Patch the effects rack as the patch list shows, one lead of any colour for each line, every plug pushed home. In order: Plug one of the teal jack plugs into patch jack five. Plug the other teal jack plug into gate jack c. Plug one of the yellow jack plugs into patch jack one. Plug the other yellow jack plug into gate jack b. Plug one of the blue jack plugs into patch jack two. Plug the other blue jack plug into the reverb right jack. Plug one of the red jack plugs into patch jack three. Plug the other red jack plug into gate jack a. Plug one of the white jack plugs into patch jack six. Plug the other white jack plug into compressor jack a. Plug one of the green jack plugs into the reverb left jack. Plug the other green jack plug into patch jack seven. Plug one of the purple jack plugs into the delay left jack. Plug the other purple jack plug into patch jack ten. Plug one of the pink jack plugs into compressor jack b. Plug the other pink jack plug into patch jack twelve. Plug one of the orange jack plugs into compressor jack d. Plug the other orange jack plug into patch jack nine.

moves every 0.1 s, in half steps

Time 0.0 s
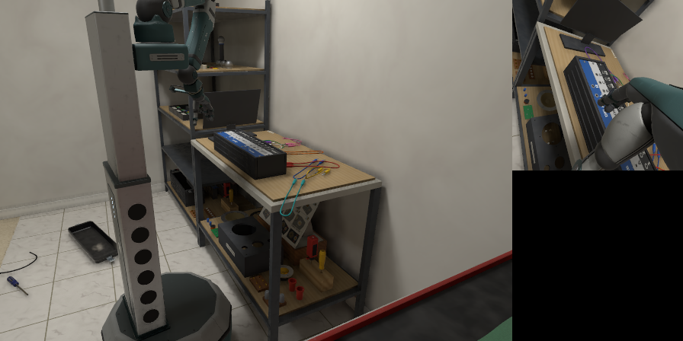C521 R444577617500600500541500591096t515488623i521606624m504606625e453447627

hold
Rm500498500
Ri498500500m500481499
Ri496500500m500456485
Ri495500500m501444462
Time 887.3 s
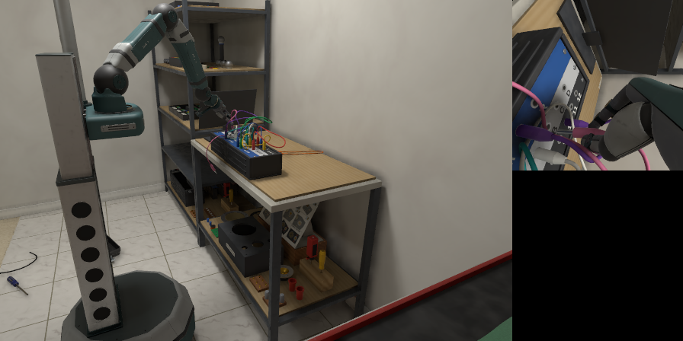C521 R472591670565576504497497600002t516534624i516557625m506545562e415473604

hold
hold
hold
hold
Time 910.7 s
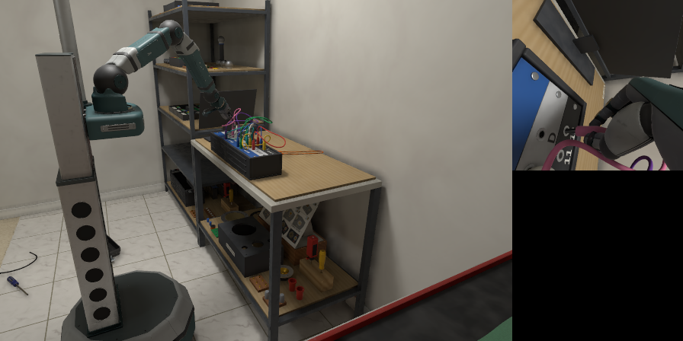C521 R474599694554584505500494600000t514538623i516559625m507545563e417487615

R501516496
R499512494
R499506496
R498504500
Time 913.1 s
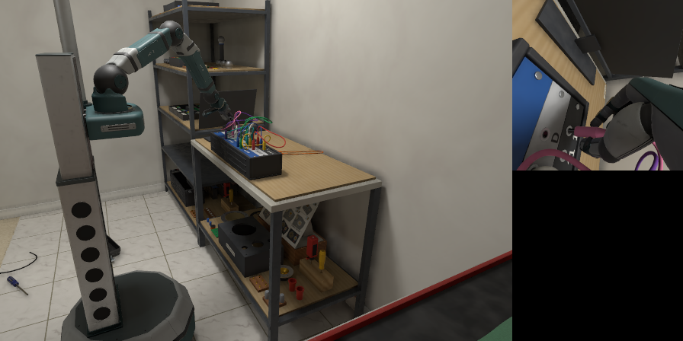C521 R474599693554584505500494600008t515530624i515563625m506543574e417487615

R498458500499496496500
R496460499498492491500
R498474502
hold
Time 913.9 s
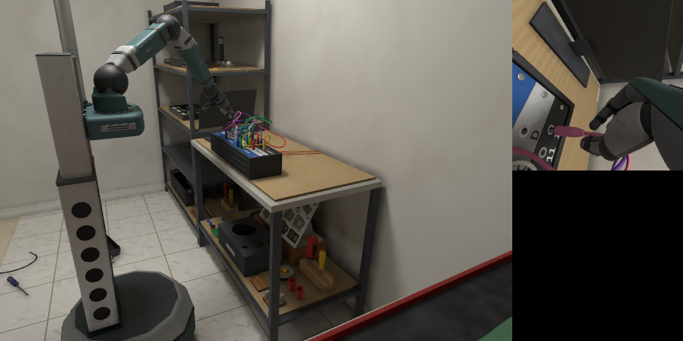C521 R473592694557582506496495600003t515534625i516559626m506543574e415482613

Rt500505500i500495500
Rt500505500i500495500
Rt500505500i500495500
Rt500506500i501494499
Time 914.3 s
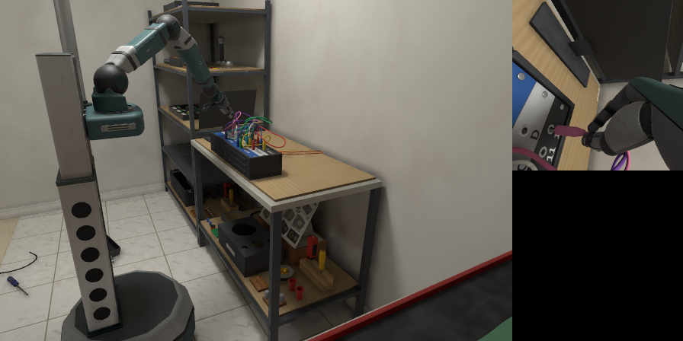C521 R473592694557582506497495600000t515537625i516555626m506543574e415482613

R500508500t500508499i501493498
R502514498t500508499i501497499
R502520498t501516494i503484494m500500498
R502524498t503528487i506470486m500500497
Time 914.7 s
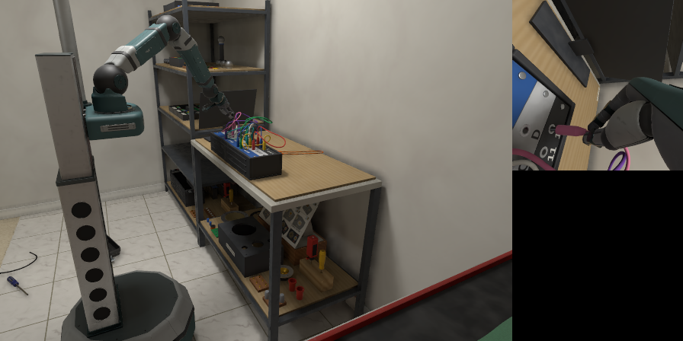C521 R473592694558582507497494600000t515540625i516557627m506543574e415483613

R502528498t505537479i508460477m500500497
R505532497i508461478m500500497
R503534497t504535482i507464481m500500497
R503540497t503530486i506468485m500500497
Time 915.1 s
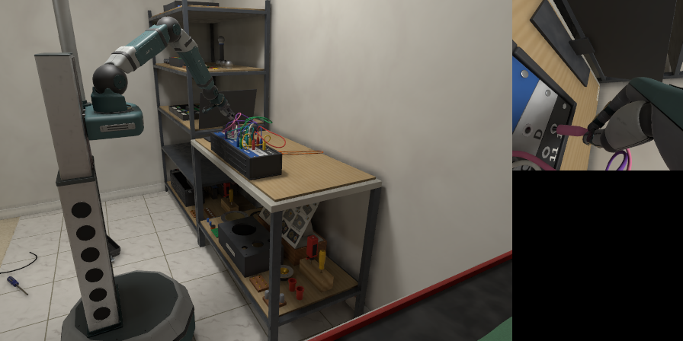C521 R474594694558581507497494600000t515540625i516555626m506544570e416484614

R503544497t503525489i505473488m500500497
R504534499t503527488i505472487m500500497
R501534494t502523491i504477490
R502534492t502518494i503482494
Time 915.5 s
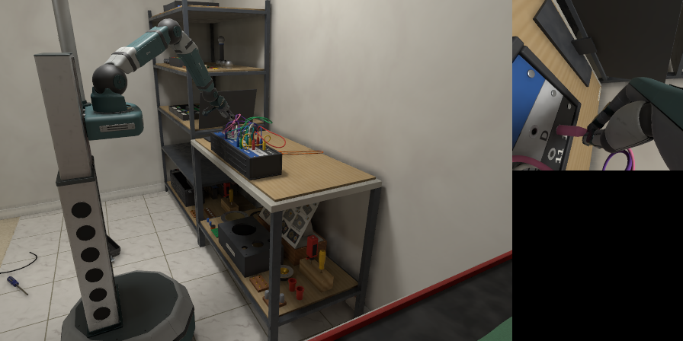C521 R474596694558581507497493600000t515539625i516554626m506544567e416486615

R499532494t501512496i502488496m500500501
R501532496t502510497i502489497m500500502
R504530499m500500503
R506530499497502503500t504508498
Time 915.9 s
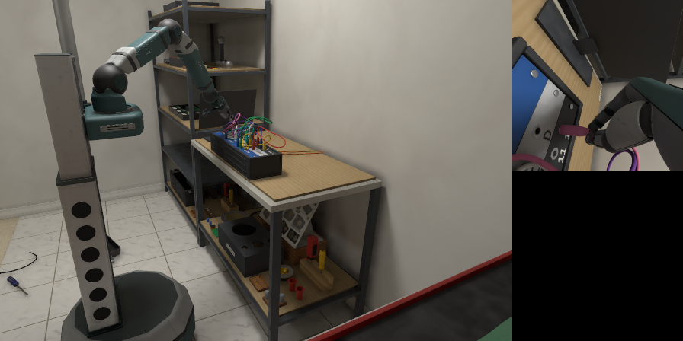C521 R474597693558581507497494600000t511542624i516557627m506544568e417486615

Rt505509498i502486496m500500502
Rt505510497i503484495
Rt505511497i503483495
Rt506512496i503483494m500500499
R503522497t506513496i503482494
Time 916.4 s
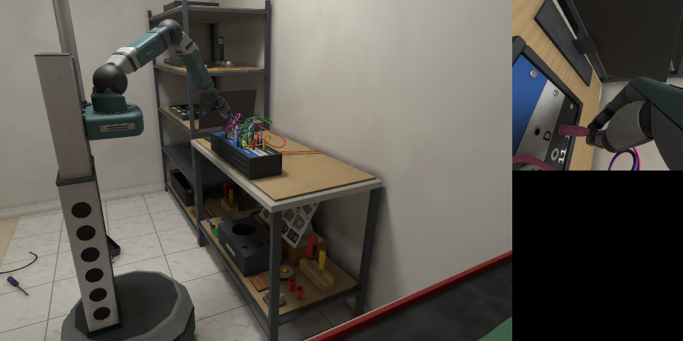C521 R474597694558581507497493600000t510541624i516555627m506544570e417486615

R500514498t506515495i503481493
R498506498496498501500
Rt505509496i501487495m500500501
Rt504497499i499498498m500500503
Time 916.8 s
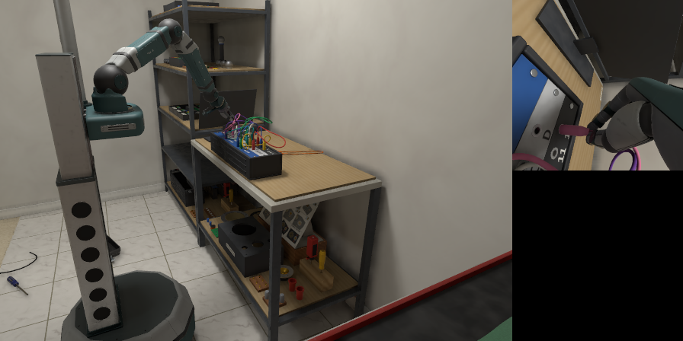C521 R474597693558581507496494600000t511542624i517556627m506543569e416486615

R500506500t504490500i499505498m500500505
Rt505489501i499507499
Rt505490501i499507499
Rt501495501
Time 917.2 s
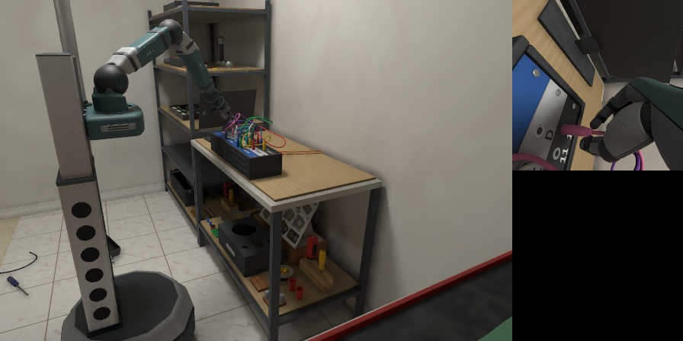C521 R474598693557582506496495600008t516530624i515563625m506544574e416486615

Rt500499500i500501500
Rt499501500
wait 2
R492470498
R484438497
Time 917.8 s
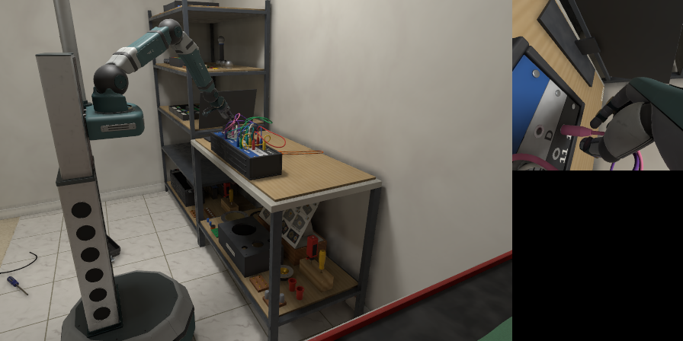C521 R473596693557582506496495600008t515531625i516563625m506544574e416485614

R478416497502498500500
R476414497500498502500
R474410498499500506500
R470406498497502512500
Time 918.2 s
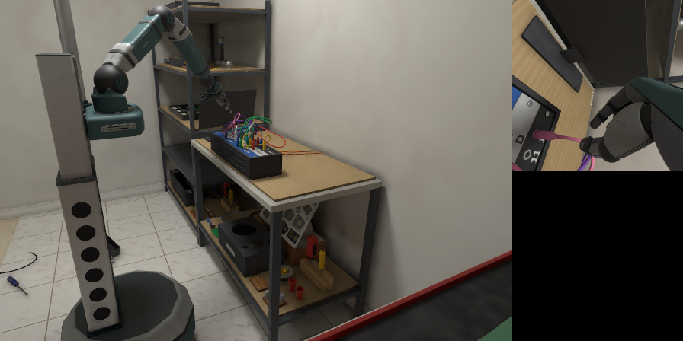C521 R468578693556583507495495600008t515531624i516563625m506544574e410472608

R464400498499506516500
R466396497498510520500
R482392490496518526500
R500390482496526530500
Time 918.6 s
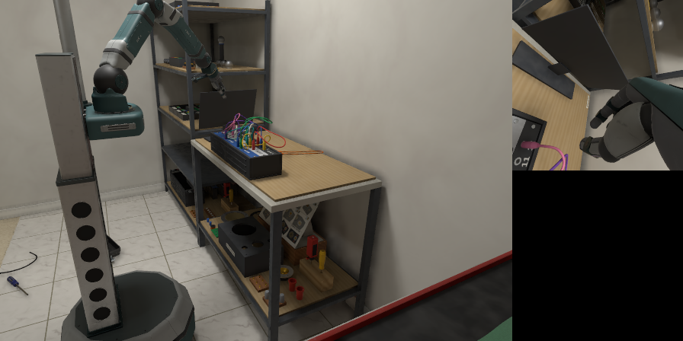C521 R462558692545590502503496600008t515531624i516563625m506544574e403462599

R521392470497534532500
R539398461495540532500t500505500i500496500
R555408453495544534500
R567422445495550534500t500505500i500496500
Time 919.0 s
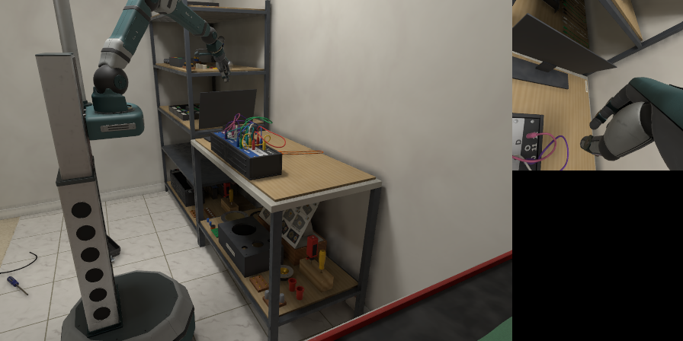C521 R467537684522597491530502595003t515534625i516560625m506544574e402457592

R577442437495554534500t500501500i500499500
R585460428495556532500t501510497i502491497m500500499
R592474424496556530500t500502500i500497500m500500501
R587480427496552528500t501509497i501492497m500500499
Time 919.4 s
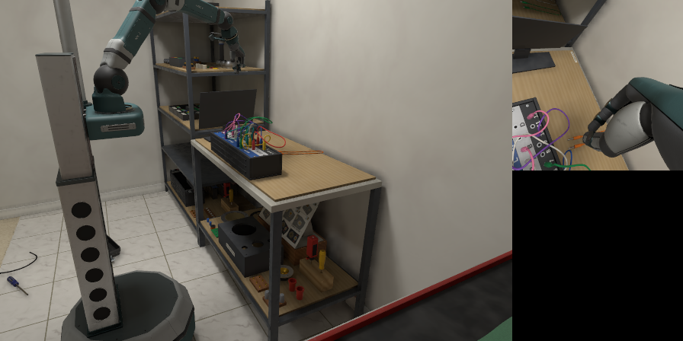C521 R482527671494599485562516577000t516540623i517554624m506544574e410460590

R558488451496534518500t501516494i502485494m500500497
Rt500502499i500498499m500500499
Rt500502500i500498500m500500497
Rt499495502i499505502m500500502
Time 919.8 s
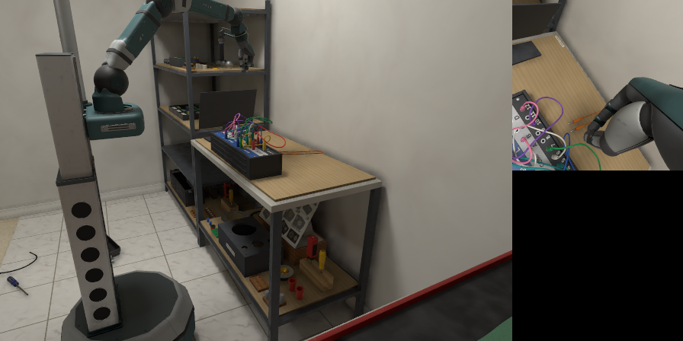C521 R489526665484598485572522566000t515541623i517553624m506544572e415463590

Rt500500501i500501500m500500501
Rt500497501i500503501m500500502
Rt500498500m500500501
R502502500m500500501
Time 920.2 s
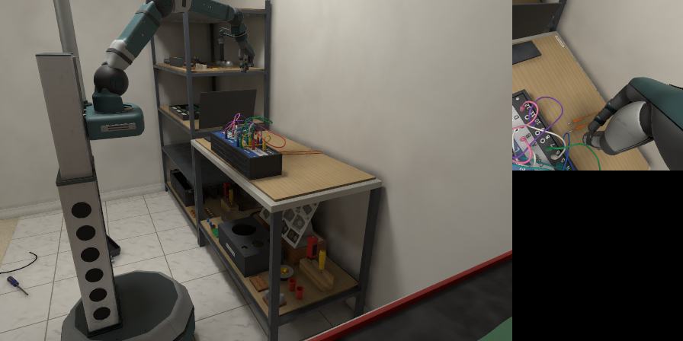C521 R489526665484598485571522566000t515539624i516556625m506544573e415463590

hold
hold
hold
hold
B503500500
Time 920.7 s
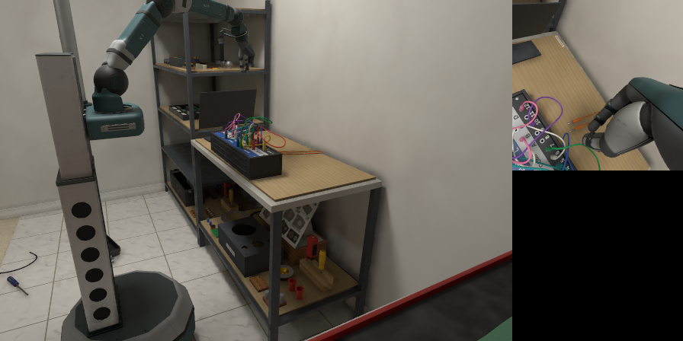C521 R490526665484598485571522566000t515537624i516557625m506544574e415463590

B513500500
B528500500
B543500500
B553500500
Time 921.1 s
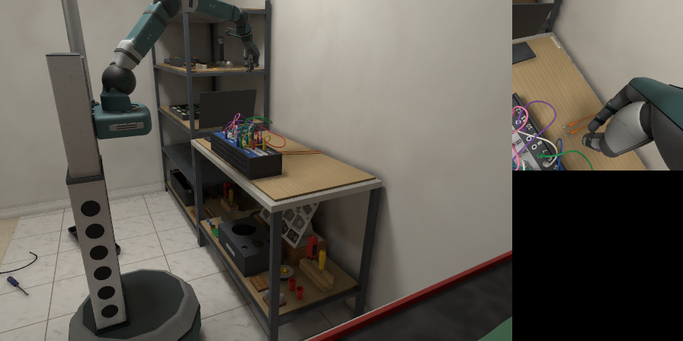C521 R495525667484598485571522567000t515537624i516557625m506544574e424463594

B561500500
B564500500
R500500500 B563500500
B557500500
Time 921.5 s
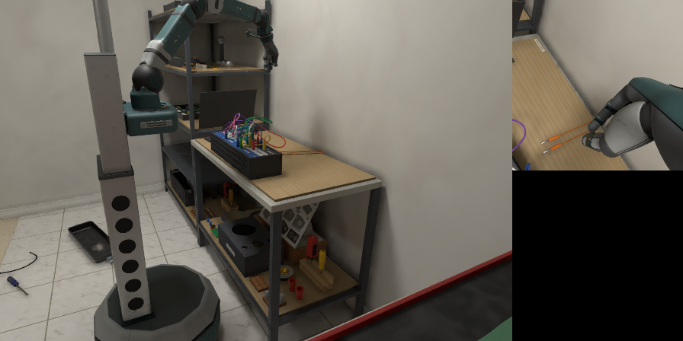C521 R522526680484598485571522567000t515537624i516557625m506544574e447463605

B548500500
B536500500
B522500500
hold
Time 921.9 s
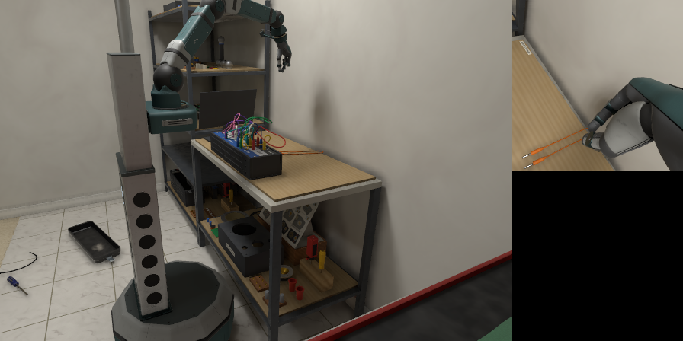C521 R536526687484597485571522567000t515537624i516557625m506544574e461463612

hold
hold
hold
hold
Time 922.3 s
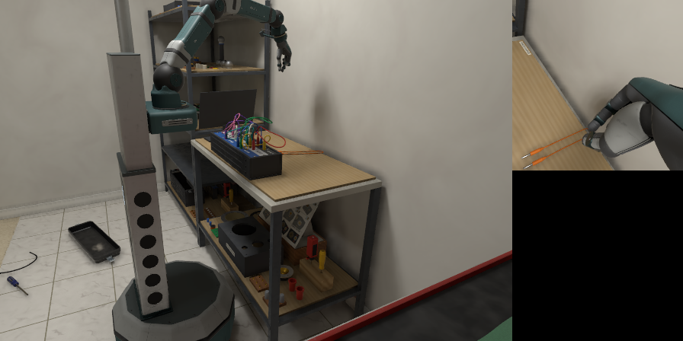C521 R536526687484598485571522567000t515537624i516557625m506544574e461463612

hold
hold
R502542490503514505500
R504584482506526510500
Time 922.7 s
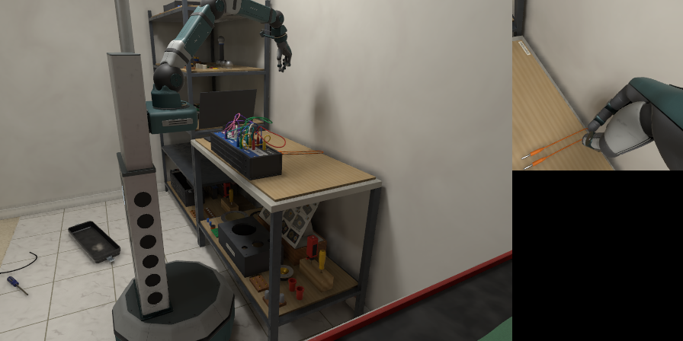C521 R536528686483597486573522564000t515537624i516557625m506544574e461463612

R505608477508534512500
R506606475508534510500
R503608476506532510500
R503608476506530510500
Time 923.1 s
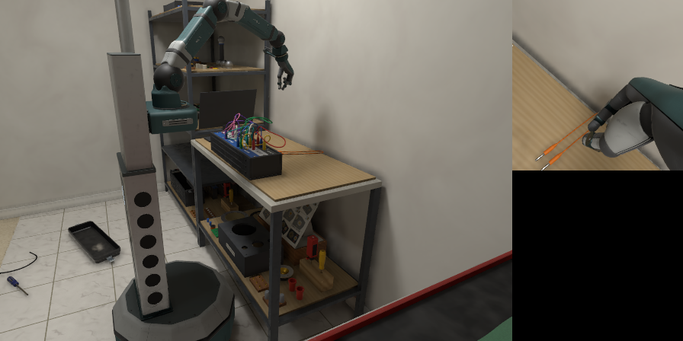C521 R536550682473596496584526547000t515537624i516557625m506544574e464465612

R501612478505526507500
R500612480505520505500
R498612481503514503500
R496610483502510502500
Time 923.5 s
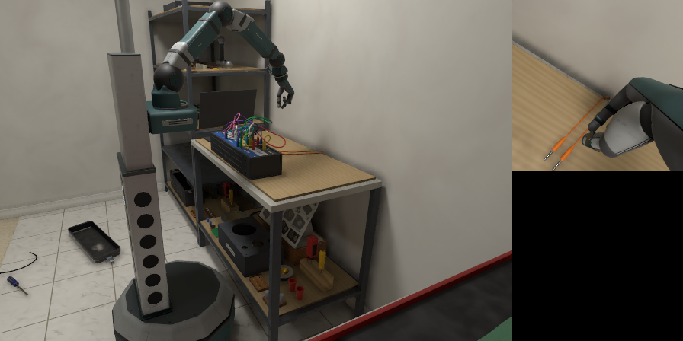C521 R536573678468595503589529534000t515537624i516557625m506544574e469470615

R495608485
R493608486
R492606488
R492602490
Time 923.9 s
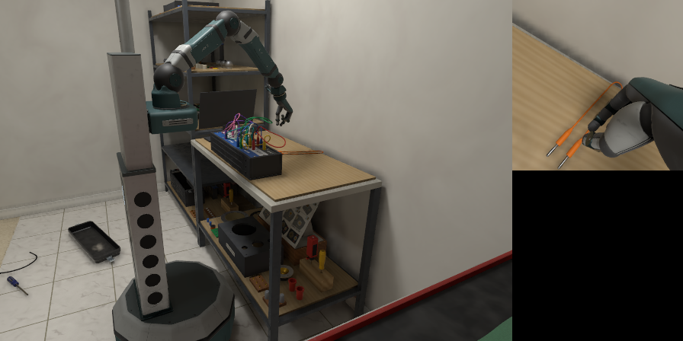C521 R534596676468595504590529533000t515537624i516557625m506544574e475479619

R493598492
R491592492
R491586494
R493574496
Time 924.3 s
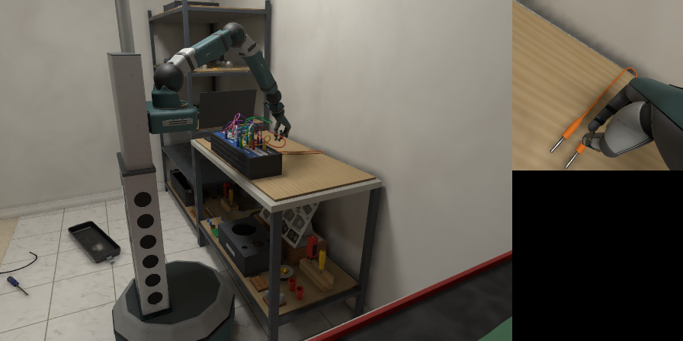C521 R532615674468595504590529533000t515537624i516557625m506544574e480490623

R497546497
hold
hold
hold
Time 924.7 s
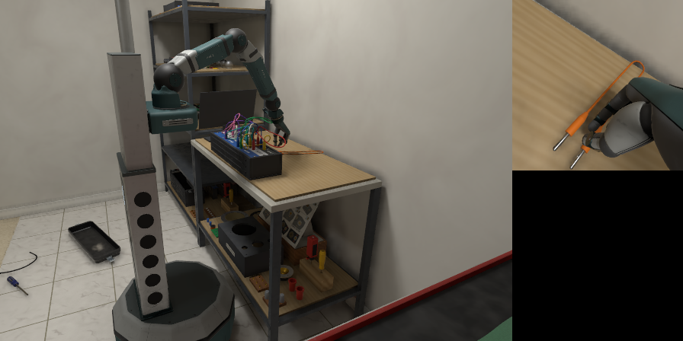C521 R532621674468595504590529533000t515537624i516557625m506544574e482494624

R500500500
hold
hold
R498498502
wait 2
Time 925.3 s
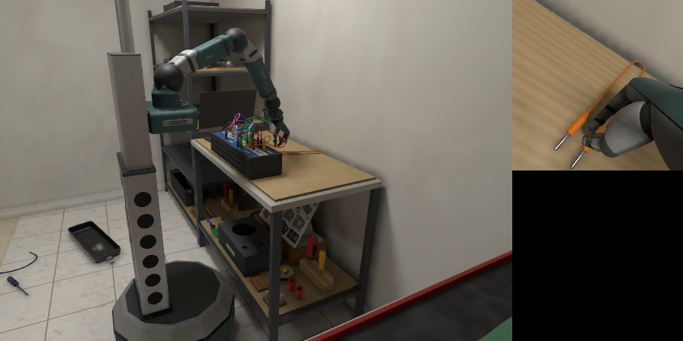C521 R532621674468595504590529533000t515537624i516557625m506544574e482493625

hold
R500518500
R498536500
R498546500
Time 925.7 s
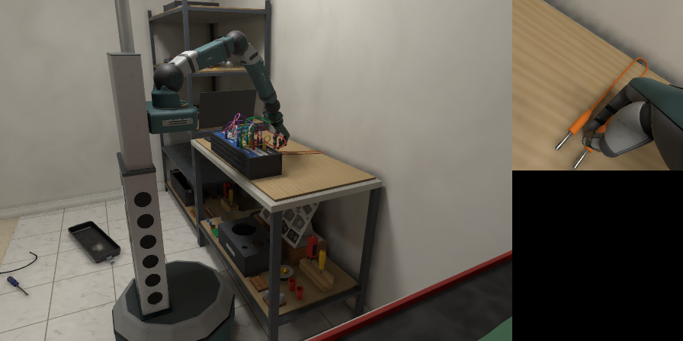C521 R531625674468595504590529533000t515537624i516557625m506544574e483496625

R499540504
R496526520501494496500
R493510540502486492500
R492500556502482490500
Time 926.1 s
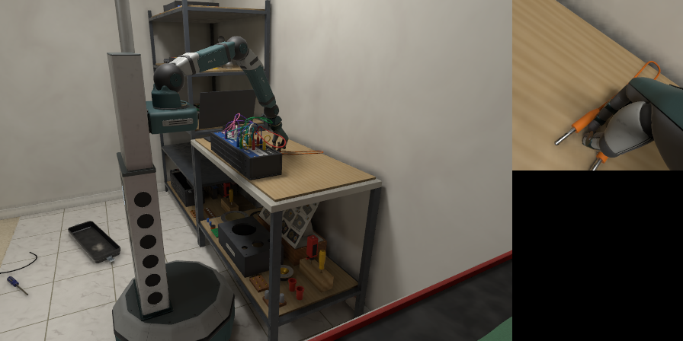C521 R531630679471596503588526539000t515537624i516557625m506544574e483501628

R495498562502480490500
R496500565502480490500
R500502566504482491500
R504500566504482489500
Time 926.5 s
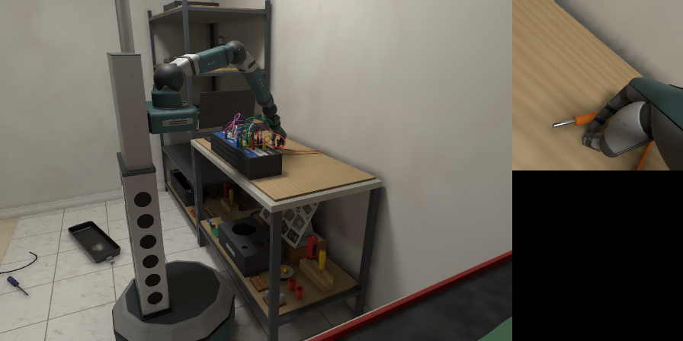C521 R531630692477597501584520551000t515537624i516557625m506544574e480506633

R510500566504484489500
R515500565504484489500
R519500563504484489500
R522500560504486489500i499500500
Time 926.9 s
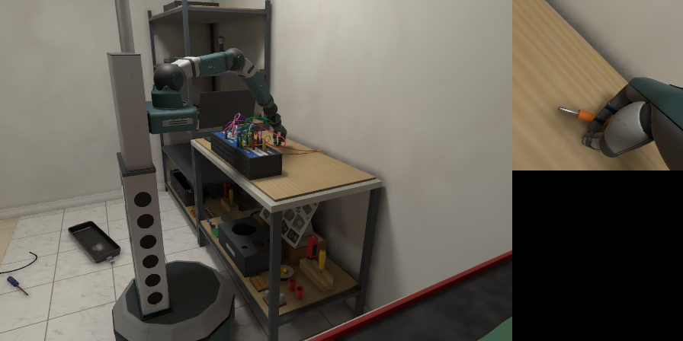C521 R534630705484599501579512561000t515537624i516557625m506544574e479513637

R525500555504486489500
R523494544504488489500
R518484532504492491500
R509464516
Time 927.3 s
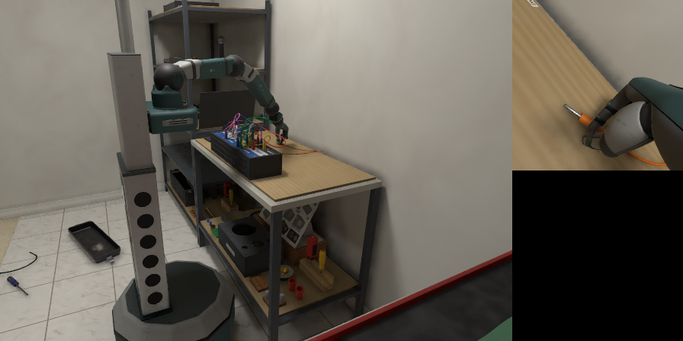C521 R539628714491600503575505566000t515537624i516556625m506544574e478520639

R500446500
R497430493
R495430495
R498454498
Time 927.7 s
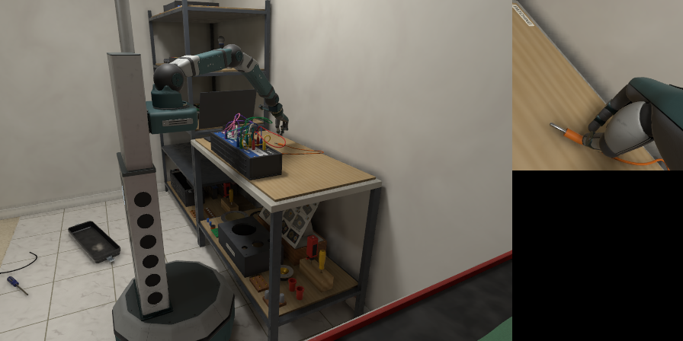C521 R538615713491600503575504566000t515537624i516556625m506544574e477509637

R498482500
hold
R500500500
hold
Rt500495502i499507502
Rt499480503i498523503
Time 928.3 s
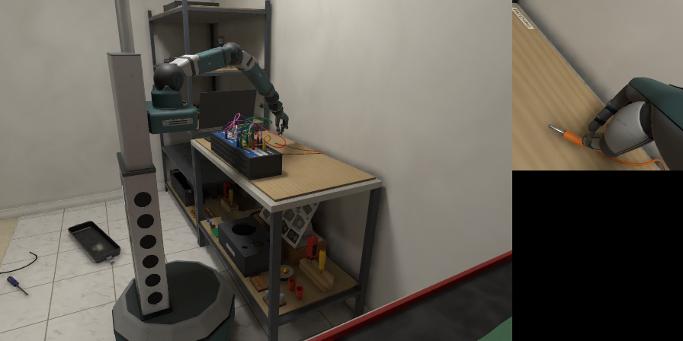C521 R538614713491600503575505566000t515537624i516557625m506544574e477507637

Rt500463501i498539500
Rt500458497i499541496
Rt501467496i501528495
hold
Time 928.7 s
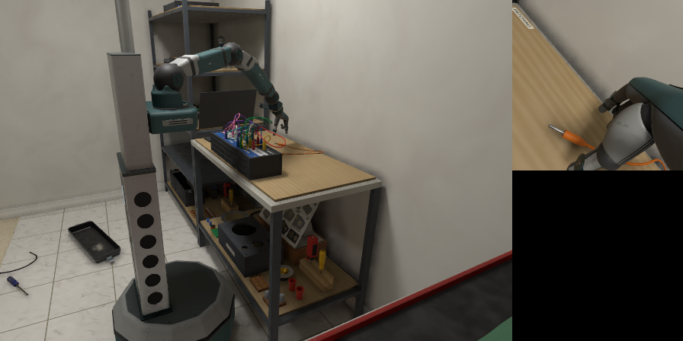C521 R538614713491600503575505566063t515495625i514601625m506544574e477508637

hold
hold
hold
R500502500500498498500t500503501i500499501
R504514501499492494500t500516501i500483499
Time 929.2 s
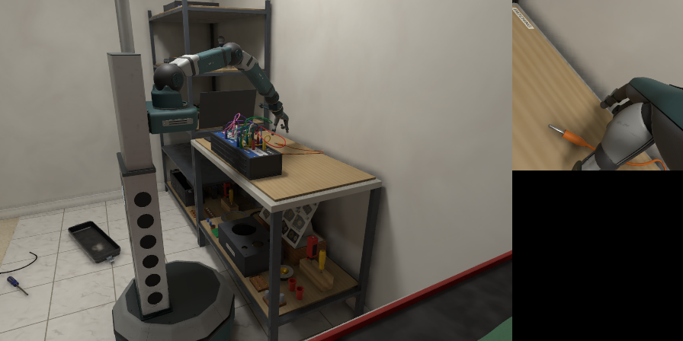C521 R538614713491600503575504566072t515488623i515605623m506544574e477508637

R508528502498488489500i500482497
R510536502497484487500t500513499
R510538502497484485500t500508494i501487484
R509536504497484485500t500510487i501488486
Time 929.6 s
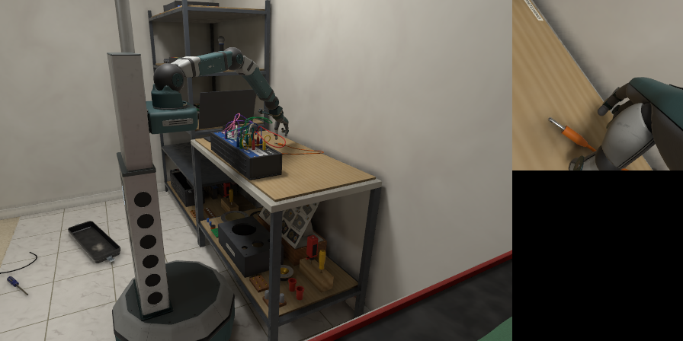C521 R540620714500600501567499574044t516505623i515584619m506544574e477513638

R510534502497486485500t500510484i501490489
R506522501498490491500t500510487i501491497
Rt501512493i501494499
Rt501510498i501495500
